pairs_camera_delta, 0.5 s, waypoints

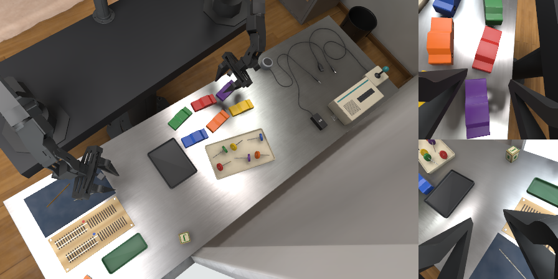R -289 126 882, 48 40 78, -12 91 -40, 42. L 49 -211 1143, -58 53 62, -51 -83 22, 56. Camera 1057, 16 -34 -93

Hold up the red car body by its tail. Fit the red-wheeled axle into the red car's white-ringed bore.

R: position x=+172 y=-14 z=+73 rotation rx=+5.2 ry=-4.2 rz=-22.1 | L: position x=-9 y=+25 z=+11 rotation rx=-0.1 ry=+1.4 rz=+2.1 grip=+1
